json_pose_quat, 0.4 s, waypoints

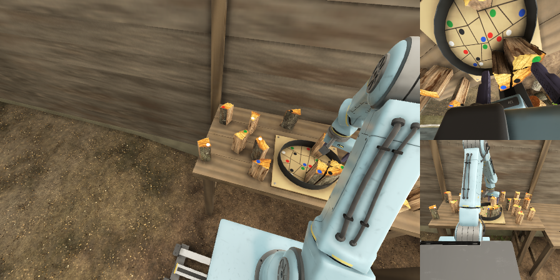R 513 -113 169, 0 -1 -100, -33 -94 1, 65. Base. Camera 12 205 733, 59 17 -79, 27 -96 0
{"arm": {"position": [0.513, -0.113, 0.169], "rotation": [0.003, 0.986, -0.167, 0.000], "gripper": 0.065}, "base": [0.000, 0.000, 0.000]}

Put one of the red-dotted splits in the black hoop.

{"arm": {"position": [0.563, 0.016, 0.174], "rotation": [0.004, 0.998, 0.059, 0.000]}}
